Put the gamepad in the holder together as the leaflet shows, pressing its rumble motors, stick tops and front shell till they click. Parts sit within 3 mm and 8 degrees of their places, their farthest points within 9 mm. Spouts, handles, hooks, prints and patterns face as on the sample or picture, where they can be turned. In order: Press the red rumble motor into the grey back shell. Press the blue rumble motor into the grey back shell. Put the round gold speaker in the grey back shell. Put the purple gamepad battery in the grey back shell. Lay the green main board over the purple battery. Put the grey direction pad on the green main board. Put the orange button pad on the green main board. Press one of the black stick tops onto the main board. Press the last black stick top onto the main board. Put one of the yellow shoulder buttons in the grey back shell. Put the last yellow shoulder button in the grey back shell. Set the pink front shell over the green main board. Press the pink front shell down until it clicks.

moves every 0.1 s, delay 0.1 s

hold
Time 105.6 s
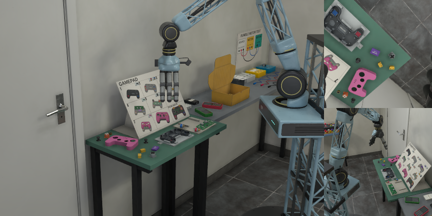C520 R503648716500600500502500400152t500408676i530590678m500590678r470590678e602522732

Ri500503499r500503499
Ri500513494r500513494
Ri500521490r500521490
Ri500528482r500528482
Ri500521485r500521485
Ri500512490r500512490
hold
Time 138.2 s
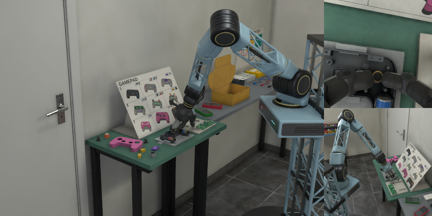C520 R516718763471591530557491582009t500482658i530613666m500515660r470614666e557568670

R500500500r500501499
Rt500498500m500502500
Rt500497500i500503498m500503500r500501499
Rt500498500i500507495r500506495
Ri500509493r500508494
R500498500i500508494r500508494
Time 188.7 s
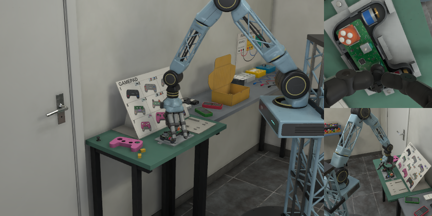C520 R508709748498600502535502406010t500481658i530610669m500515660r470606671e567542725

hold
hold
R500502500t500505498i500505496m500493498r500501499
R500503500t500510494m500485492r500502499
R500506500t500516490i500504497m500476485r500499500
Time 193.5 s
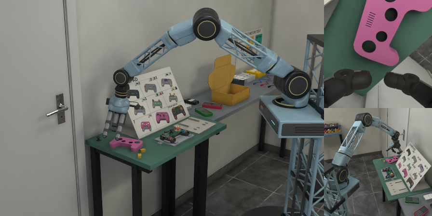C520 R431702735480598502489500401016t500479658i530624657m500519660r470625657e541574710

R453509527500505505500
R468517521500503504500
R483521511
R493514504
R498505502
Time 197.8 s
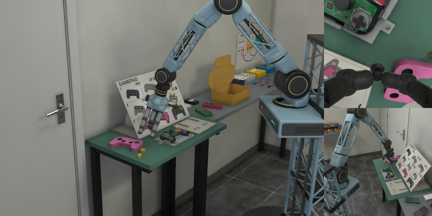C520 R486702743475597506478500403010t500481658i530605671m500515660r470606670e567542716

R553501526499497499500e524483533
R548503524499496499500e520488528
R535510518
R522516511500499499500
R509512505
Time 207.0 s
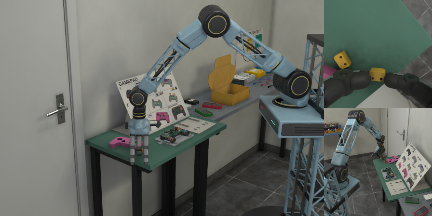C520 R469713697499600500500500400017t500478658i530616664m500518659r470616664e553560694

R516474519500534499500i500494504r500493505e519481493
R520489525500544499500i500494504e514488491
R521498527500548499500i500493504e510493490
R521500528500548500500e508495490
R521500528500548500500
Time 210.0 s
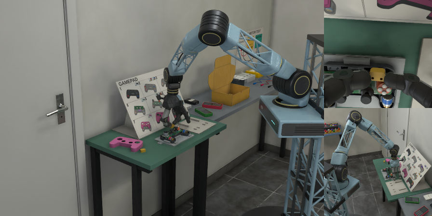C520 R509711767499600499564501577017t500478658i530605671m500519659r470608670e548571686

R501505501
R501505500
R500505500
R500505501
hold
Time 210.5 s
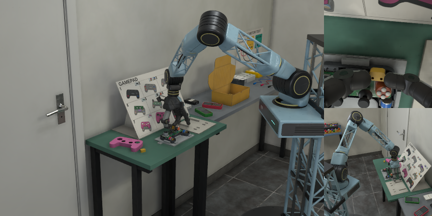C520 R509714767498600498562503578017t500478658i530605671m500519659r470608670e547571687

hold
Rt500503498m500498500r500499500
hold
Rt500502499
Rt500501500m500499500r500501500
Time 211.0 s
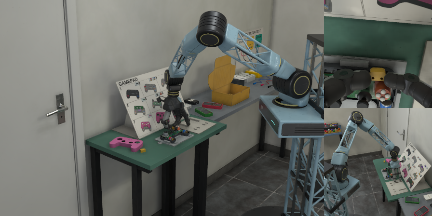C520 R509715767498600498562503578017t500478657i530605671m500519660r470607670e547572688

R500501500t500499500m500500499
hold
Rt500498500m500502500
Rt500498500
Rt500497500i500505497m500503500r500504497
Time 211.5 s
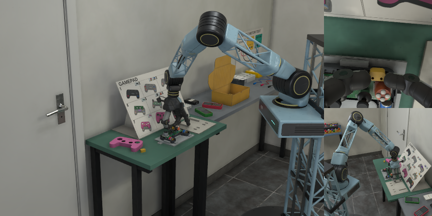C520 R509715767498600498562503578019t500477658i530605671m500519659r470608670e547572688

Rt500498500i500512493m500503500r500510493
Ri500513491r500511491
R500498499500499500500i500513491m500501501r500511491
R500487496500496500500
R499477490500490500500i500509492r500505496
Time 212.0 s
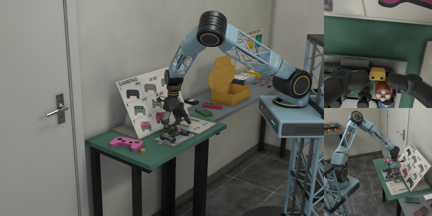C520 R509713766498600498560503580024t500475658i530618663m500522660r470616664e548570687

R497481475500477500500i500505496e518482486
R494491462501463499500i500505496r500505496
R491497455501454499500r500505496
R488499454500451500500r500504496e517485490
R484500456500450500500e513489492
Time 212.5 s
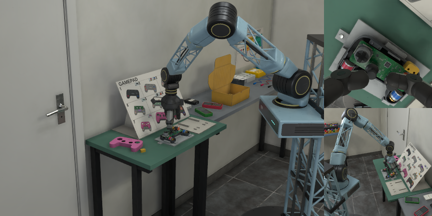C520 R505707747500600498494502600024t500475658i530623658m500522660r470622659e558560680

R481500458500449500500i500502498r500503497e510491496
R478500461500449500500r500505496e507493499
R476500465500449500500r500503497e503495502
R473500468500449500500r500504497e499497506
R470500470499450501500i500503497r500501499e497500508
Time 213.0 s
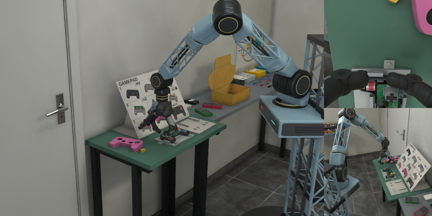C520 R494707728501600500419501559024t500475658i530623659m500522660r470624658e561558679

R468500472499450501500
R467500474500450501500
R468500477500453501500r500501499
R471502480499459500500e488508510
R479508486499471500500
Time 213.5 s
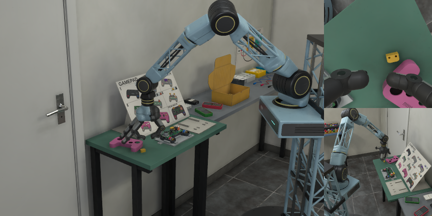C520 R477707713500600501405500470024t500475658i530622659m500522660r470623659e557559684

R488514493499484501500
R496511498499493501500
hold
hold
R500505500t500499500m500501500
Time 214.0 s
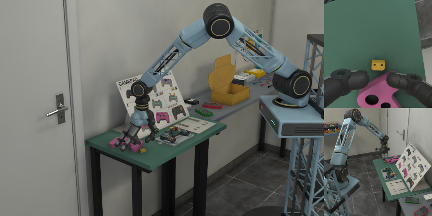C520 R472712710500600500414500449024t500475658i530622659m500522660r470623659e553563687

R499512500
R499516500500501500500
R500515500m500501500
R501512500
R500508500
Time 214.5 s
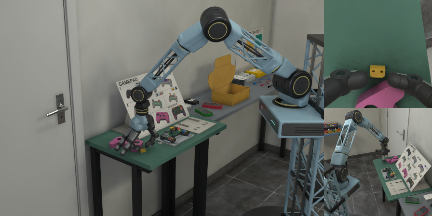C520 R472719710500600500414500450026t500474657i530622659m500523660r470623659e550567687

R500504500
hold
hold
hold
R500502501t500502501i500502498m500498500
R500503501t500505501m500495500
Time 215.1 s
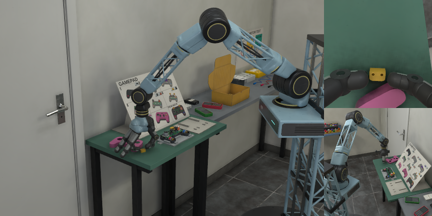C520 R472720710500600500414500450026t500474658i530622659m500523660r470623659e549568688

Rt500505500
Rt500505500m500495500
Rt500499499m500499499
Rt500500499i500502498m500496498r500500499
R500498500i500498502m500495497r500497503
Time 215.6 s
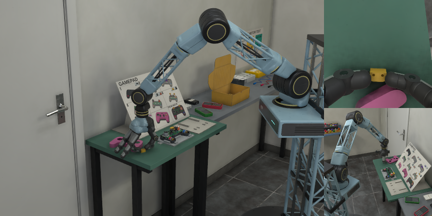C520 R472721711500600500414500450019t500478658i530621660m500520661r470623659e549568688

R500487500t500502499i500496503r500495504
R501475502t500503499i500495504m500496499r500496503e512485498
R507468513500497500500i500496503m500497499r500496503e515478504
R515470525500494500500i500495504r500494504
R523481539500491500500i500495503r500494504
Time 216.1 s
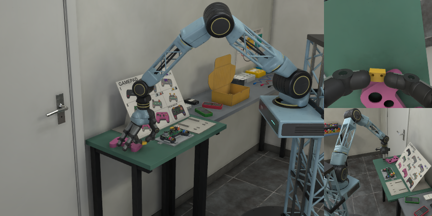C520 R474710714499600500415499447018t500477658i530616664m500519660r470616664e553562688

R528494548500488500500m500496499r500495504
R530500551500487499500i500499501r500494504
R531500551500488499500i500496503r500496502e506487533
R530500549500488500500t500503498r500501499
R527503544501489500500i500499500r500499500
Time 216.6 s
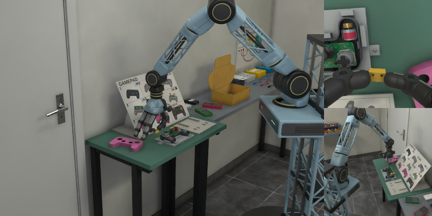C520 R490707740499600500429499429018t500477658i530611668m500519660r470607670e559551706

R518510531501493499500i500501499r500498501
R510516516500497499500i500501499
R503512506t500503499i500497501r500498501
R501504502
Ri500497502
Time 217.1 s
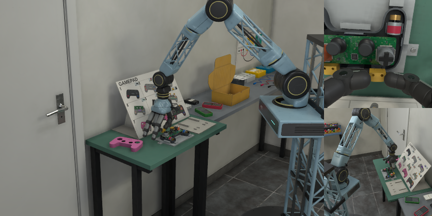C520 R497712752500600500436500423018t500478658i530607670m500519661r470606671e558551717

hold
hold
R500501499500499500500
R499503499
R499505499
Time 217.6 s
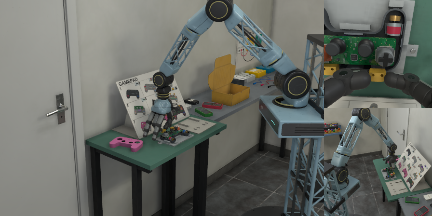C520 R497712752500600500437500423018t500478658i530606671m500519661r470606671e558551717

R500506500
R500505500
R500504500
R500503500
hold
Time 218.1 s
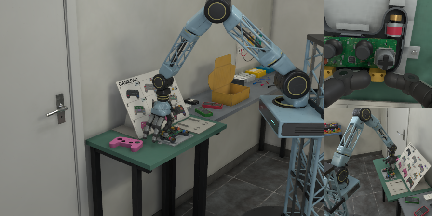C520 R497715752500600500437500423018t500478658i530606671m500519661r470605671e556552718

hold
hold
Rt500501500m500498499
R500501500t500501500m500499500
Rt500499500m500501500
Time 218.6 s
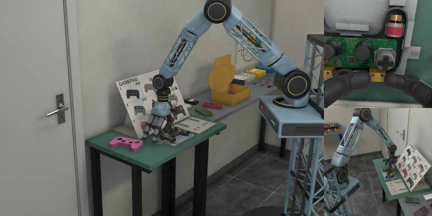C520 R497715752500600500437500423018t500477658i530606671m500519661r470605671e556553718

R500499500
R500495500t500498500m500502500
R500490500t500498500m500502500
R500486500t500497500i500503498m500504500r500503498
R500485500t500499500i500511493r500511493
